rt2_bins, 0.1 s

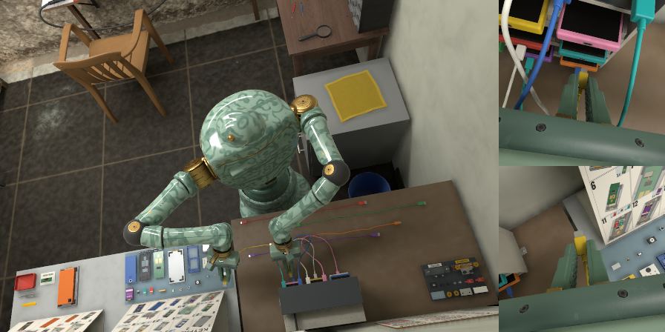R 457 -353 215, 50 -40 -77, -62 -79 0, 14. L 540 -129 117, 60 -23 -77, -36 -93 -1, 11. Base. Camera 727 -106 1577, -41 3 -91, 48 86 -18

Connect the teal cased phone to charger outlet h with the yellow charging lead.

0 128 128 128 128 128 128 255 129 127 122 128 128 128 255 128 128 128
